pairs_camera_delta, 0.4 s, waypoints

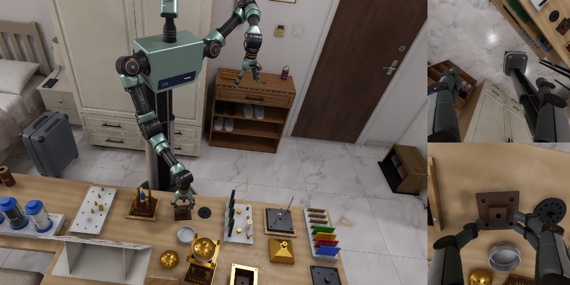R -167 350 1551, -9 74 67, 98 -3 17, 51, tips 0 -35 145, 12 33 146, -12 34 147. L 178 -333 1573, -9 73 67, -80 35 -49, 126, tips 0 75 145, 12 -74 147, -12 -74 147. Base. Camera 1377, 9 -73 -67

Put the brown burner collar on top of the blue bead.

R: position x=-4 y=+20 z=+21 rotation rx=+0.5 ry=+0.0 rz=+0.1 grip=+1 thumb thumb_x=+0 thumb_y=+0 thumb_z=+0 index index_x=+0 index_y=+1 index_z=+0 middle middle_x=+0 middle_y=+0 middle_z=+0 | L: position x=+0 y=+0 z=+0 rotation rx=+0.0 ry=+0.0 rz=+0.0 | base forward=+0 left=+0 turn_left=+0.0
